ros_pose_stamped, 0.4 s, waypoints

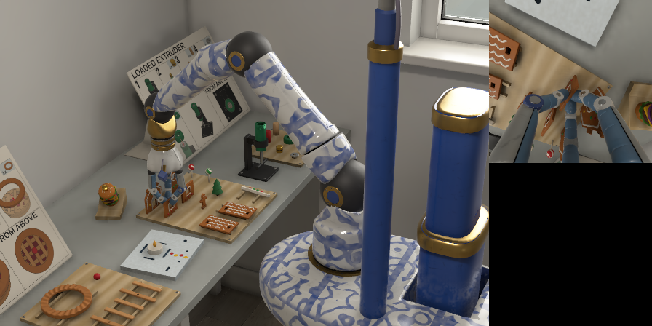R 566 -75 43, 0 0 -100, 100 1 0, 2, tips 0 -11 147, 6 5 147, -7 5 146. Base. Camera -475 1357 1085, 44 -76 -48, -88 -48 -4
pose: {position: {x: 0.5656, y: -0.0748, z: 0.0435}, orientation: {x: 0.704, y: 0.710, z: 0.000, w: 0.003}}
gripper: {position: 0.0023}
thumb: {thumb_x: 0.0000, thumb_y: -0.0113, thumb_z: 0.1469}
index: {index_x: 0.0060, index_y: 0.0050, index_z: 0.1465}
middle: {middle_x: -0.0067, middle_y: 0.0050, middle_z: 0.1460}
base: {forward: 0.0000, left: 0.0000, turn_left: 0.000}

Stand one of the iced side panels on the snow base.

pose: {position: {x: 0.5620, y: -0.0637, z: 0.0773}, orientation: {x: 0.733, y: 0.680, z: 0.004, w: 0.001}}
gripper: {position: 0.0000}
thumb: {thumb_x: 0.0000, thumb_y: -0.0010, thumb_z: 0.1421}
index: {index_x: -0.0018, index_y: -0.0028, index_z: 0.1409}
middle: {middle_x: 0.0003, middle_y: -0.0030, middle_z: 0.1410}
base: {forward: 0.0002, left: -0.0001, turn_left: 0.000}
